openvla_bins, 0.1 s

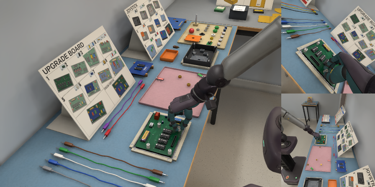R 138 119 970, 3 82 57, -99 -5 12, 2, tips 15 36 124, 24 55 126, 6 51 125, -10 42 58, -21 41 53. Base. Camera 693, -3 -82 -57

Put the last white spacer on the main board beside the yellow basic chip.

129 129 129 128 128 128 0 128 129 128 128 128 128 128 128 128 128 128 128 128 128 128 128 128 128
